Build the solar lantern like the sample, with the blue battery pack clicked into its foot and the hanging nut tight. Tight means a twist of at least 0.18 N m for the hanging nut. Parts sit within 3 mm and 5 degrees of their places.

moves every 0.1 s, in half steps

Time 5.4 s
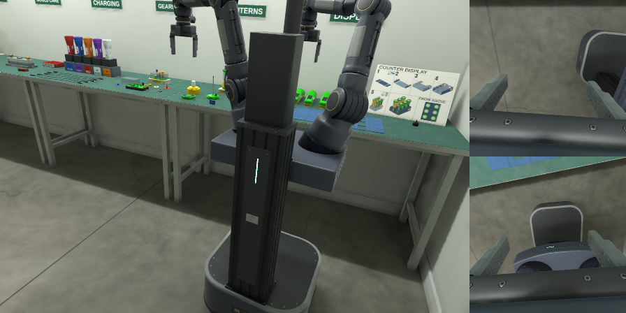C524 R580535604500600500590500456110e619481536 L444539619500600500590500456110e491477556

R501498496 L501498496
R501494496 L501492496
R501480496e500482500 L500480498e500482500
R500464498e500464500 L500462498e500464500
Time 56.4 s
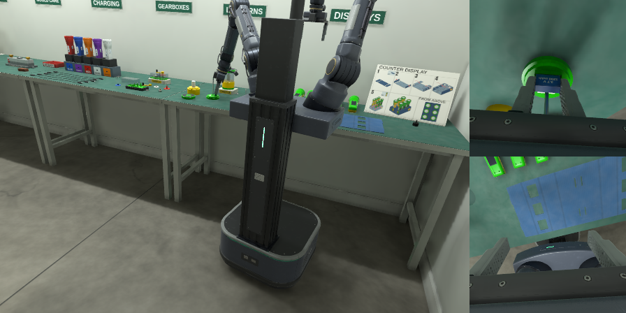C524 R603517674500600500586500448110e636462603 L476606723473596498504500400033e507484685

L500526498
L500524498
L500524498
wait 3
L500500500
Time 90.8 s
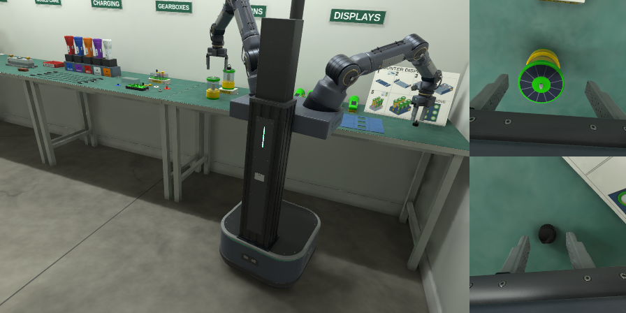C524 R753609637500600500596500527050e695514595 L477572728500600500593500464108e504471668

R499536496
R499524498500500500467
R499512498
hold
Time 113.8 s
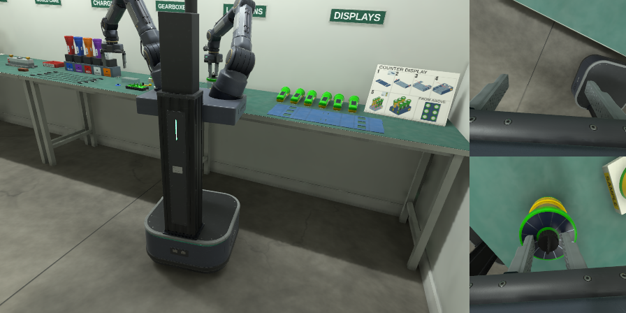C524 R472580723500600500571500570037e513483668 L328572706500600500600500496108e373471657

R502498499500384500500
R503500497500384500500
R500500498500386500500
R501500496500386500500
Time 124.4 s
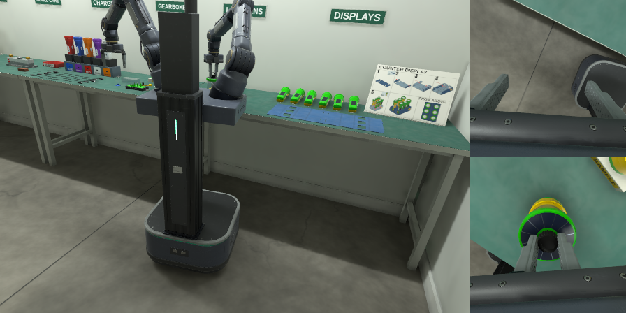C524 R472581724500600501589500545026e511482668 L328572706500600500600500496108e373471657

R504512493498616500500
R504512493498616500500
R502512492498614500500
R502512492498616500500
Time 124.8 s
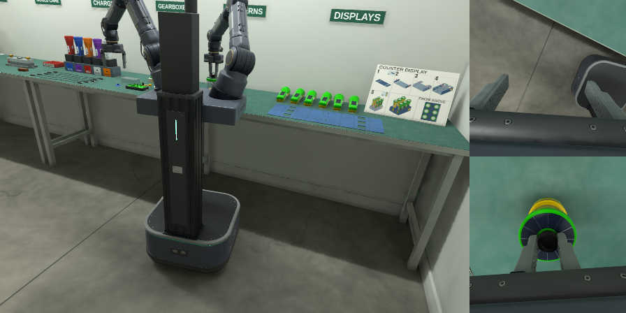C524 R472581724500600500594500466026e504480665 L328572706500600500600500496108e373471657

R502512492498614500500
R502512492498618500500
R502512492500616500500
R501512494500616500500
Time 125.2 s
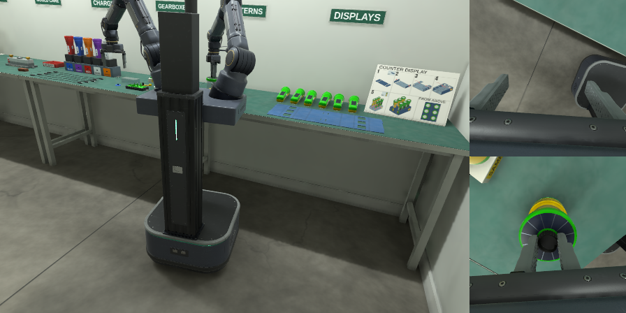C524 R472581724500600501532501405026e496479662 L328572706500600500600500496108e373471657

R501512494500616500500
R501512494498618500500
R501512494500616500500
R501512494500606500500
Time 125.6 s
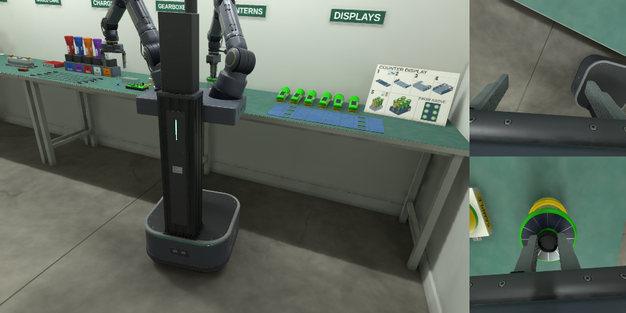C524 R472581724500600500455500411026e488479660 L328572706500600500600500496108e373471657

R501512496500572500500
hold
R501512496500508500500
hold
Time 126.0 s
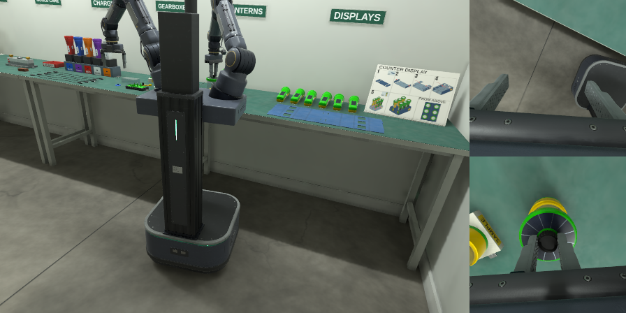C524 R472581724500600500436500423026e485479659 L328572706500600500600500496108e373471657

hold
R501506496500500500511
R501500496500498500500
R501500496500484500500
R501500496500466500500
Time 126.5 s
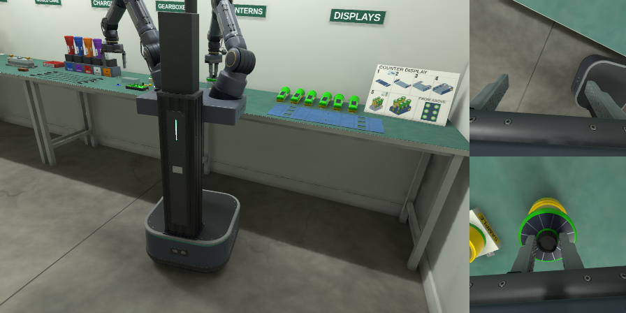C524 R472581723500600500439500421032e485479659 L328572706500600500600500496108e373471657

R501498496500434500500
R502498499500406500500
R502498499500392500500
R502498499500390500500
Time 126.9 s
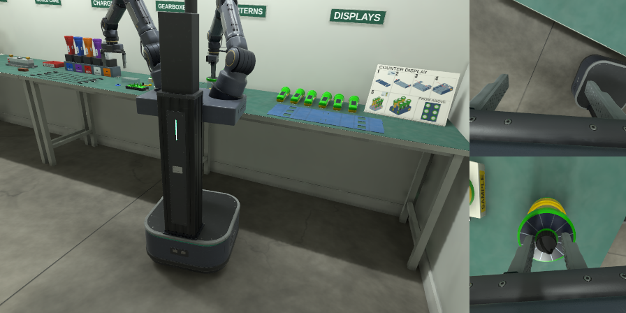C524 R472581723500600500503500400037e491479660 L328572706500600500600500496108e373471657

R500498498500386500500
R500498498500388500500
R500498498500390500500
R500500498500390500500
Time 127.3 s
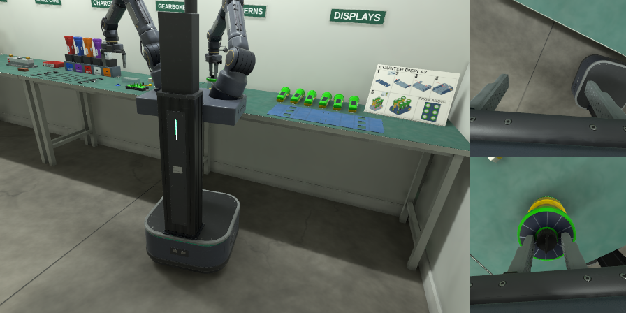C524 R472581723500600500567500425037e499479663 L328572706500600500600500496108e373471657

R503500497500390500500
R503500497500390500500e541512517
R502498499500388500500
R502498499500388500500
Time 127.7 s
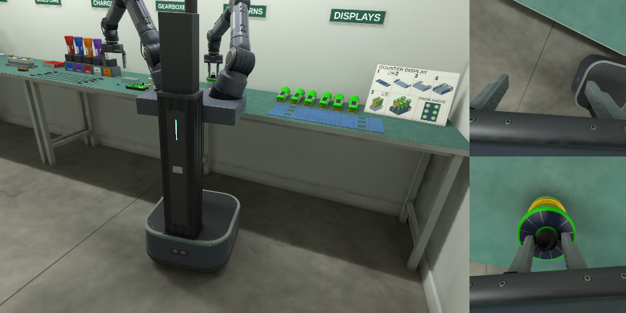C524 R472581723500600500600500505037e507481666 L328572706500600500600500496108e373471657

R500498498500388500500
R501500496498388500500
R500500498498390500500
R500500498500388500500
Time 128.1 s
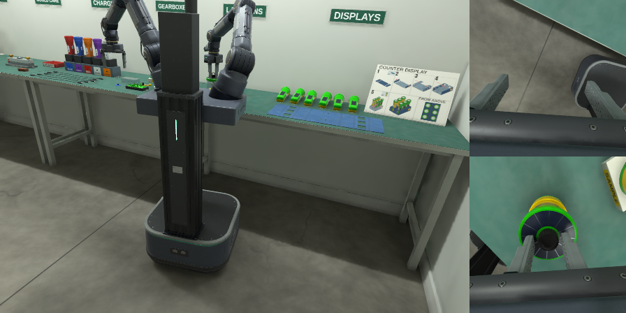C524 R472581723500600500567500575037e513483669 L328572706500600500600500496108e373471657

R500500498500388500500
R501498496500390500500
R502498499500388500500
R503500497500388500463
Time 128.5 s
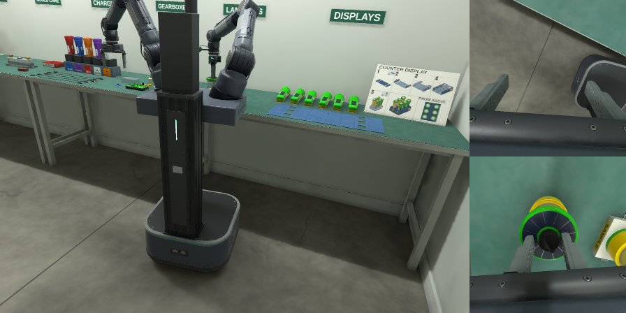C524 R472581723501600500494500600037e519487671 L328572706500600500600500496108e373471657

R500500498500386500500
R500498498500396500500
R502498499500434500500
R503500497500474500500
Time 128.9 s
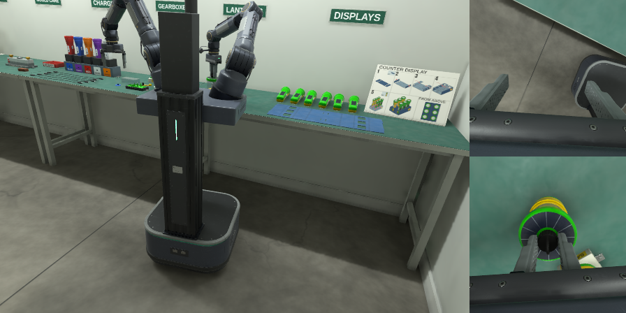C524 R472581723500600500439500579027e523490673 L328572706500600500600500496108e373471657

R501500496
R501500496500500500500
hold
hold
R503506497500516500500
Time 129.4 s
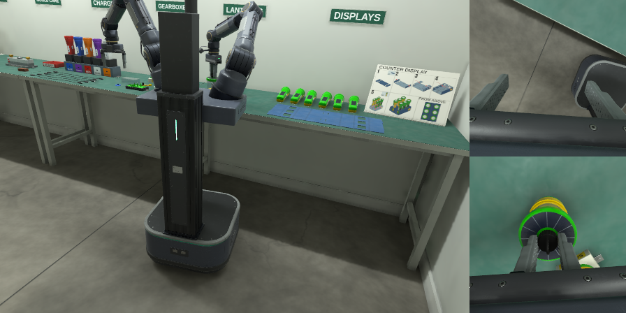C524 R472581723500600500439500579027e523490673 L328572706500600500600500496108e373471657

R503510497500536500500
R503512497500568500500
R505512497500596500500
R505512497500612500500
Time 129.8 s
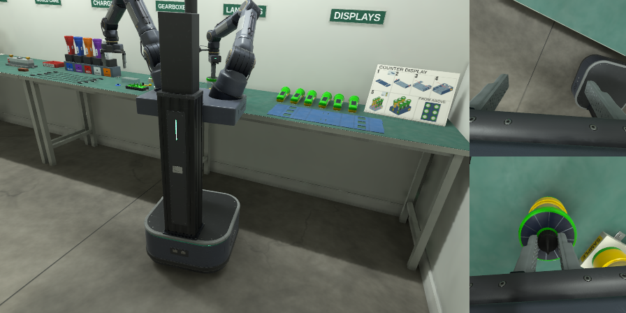C524 R472581724500600500487500599027e520488672 L328572706500600500600500496108e373471657

R505512495500612500500
R505512495500612500500e477490494
R505512495500614500500e475490494
R505512495500616498500e471490493
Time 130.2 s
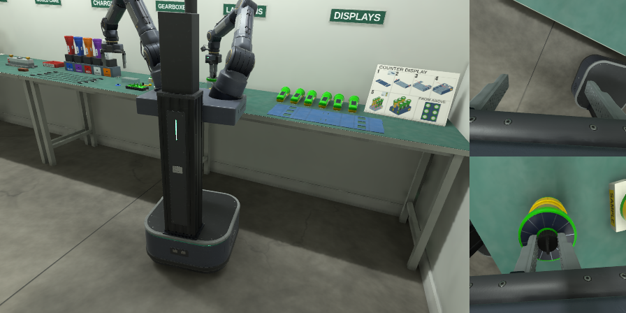C524 R472581724499600500552500585027e515485670 L328572706500600500600500496108e373471657

R503512495500614498500e467488492
R505512495500616498500
R505512495500614500500
R503512495498614500500
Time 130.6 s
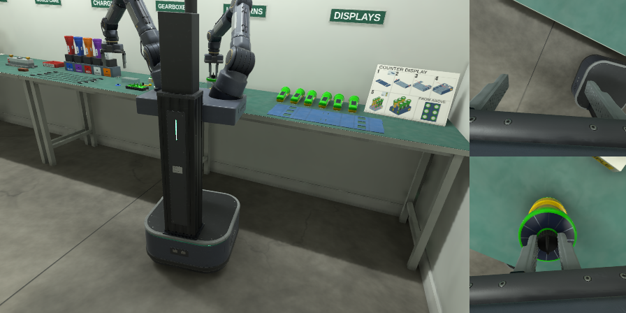C524 R472581724500600501599500513027e509482667 L328572706500600500600500496108e373471657

R503512495498614500500
R504512493498616500500
R504512493500614500500
R504512493498614500500
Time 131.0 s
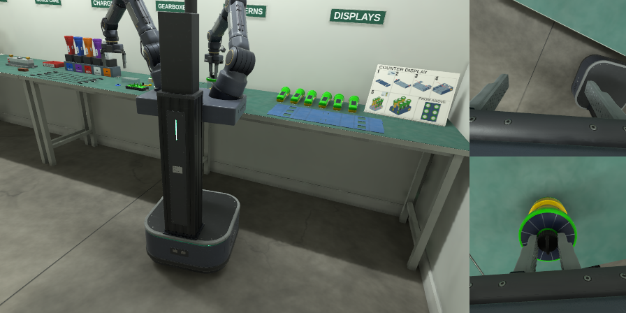C524 R472581724499600500584501446027e502480664 L328572706500600500600500496108e373471657

R503512495498610500500
R503512495498588500500
R502498499500470500500
hold
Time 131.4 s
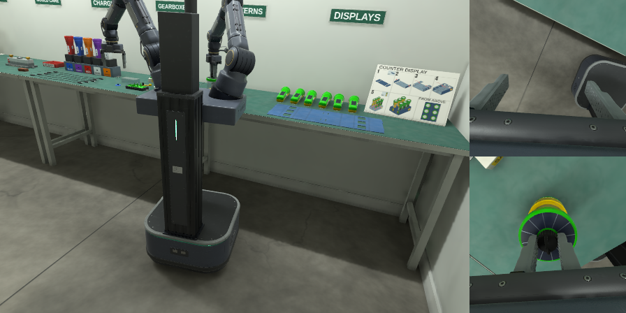C524 R472581723500600500558500418027e498479663 L328572706500600500600500496108e373471657

hold
hold
hold
R500498498502500500523
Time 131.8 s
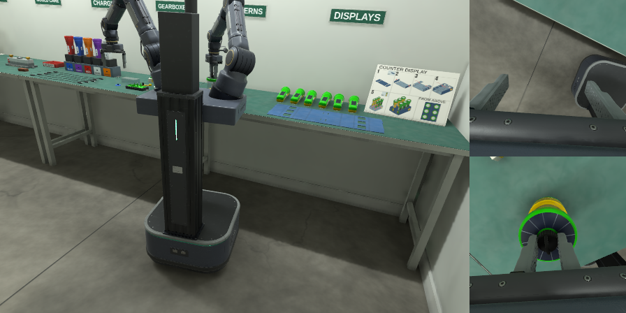C524 R472581724500600500569500427027e500479664 L328572706500600500600500496108e373471657

hold
hold
hold
hold
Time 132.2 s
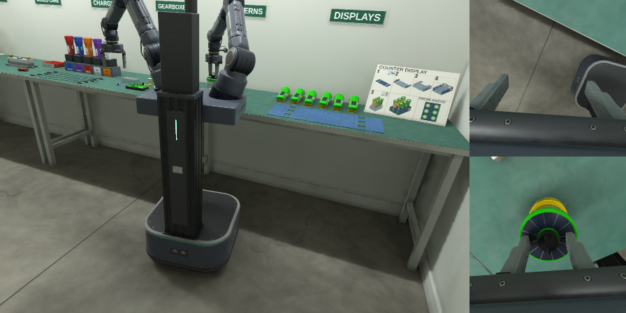C524 R472581724499600501569501427050e500479663 L328572706500600500600500496108e373471657

hold
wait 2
R504476493
R508452484
R519428466
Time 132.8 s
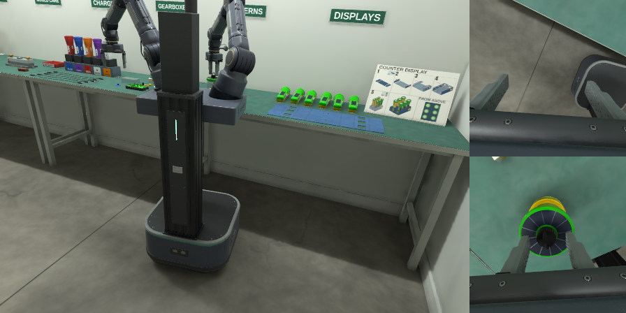C524 R473577723499600501569501427050e501477661 L328572706500600500600500496108e373471657

R528422445
R535428435
R536438433
R531456444
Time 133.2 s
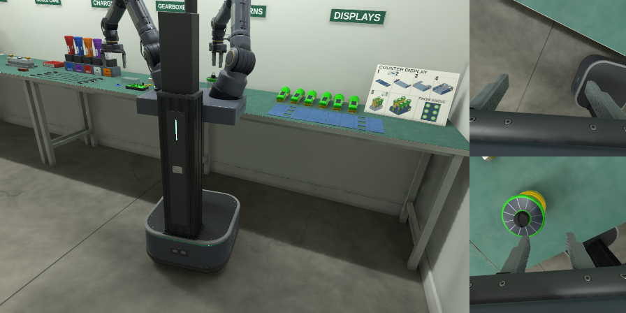C524 R479562711499600501569502427050e509466647 L328572706500600500600500496108e373471657

R520472462
R512486478
hold
hold
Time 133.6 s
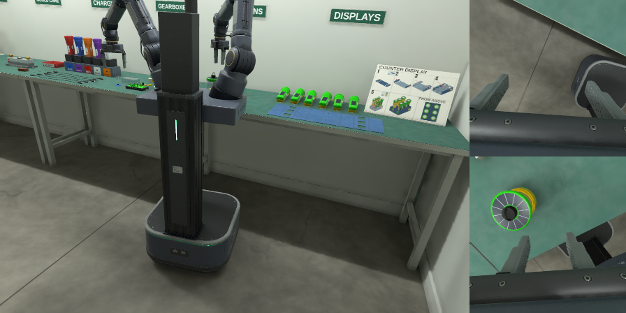C524 R481558706499600501569501427050e512463642 L328572706500600500600500496108e373471657

hold
hold
hold
hold
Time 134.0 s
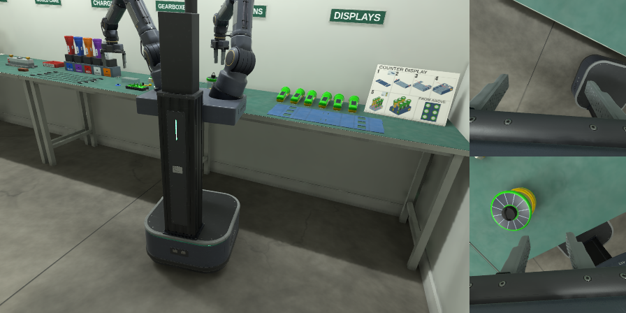C524 R481559706499600501569501427050e511463642 L328572706500600500600500496108e373471657

hold
hold
hold
hold
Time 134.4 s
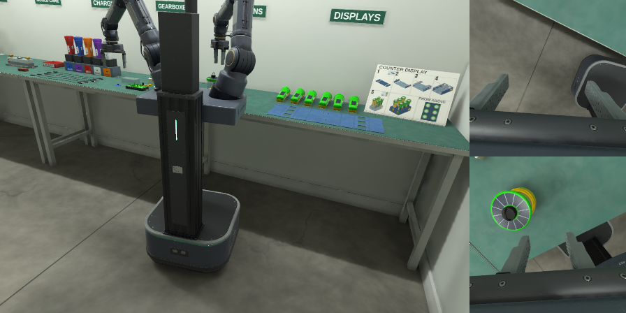C524 R481559706499600501569501427050e511464642 L328572706500600500600500496108e373471657

done
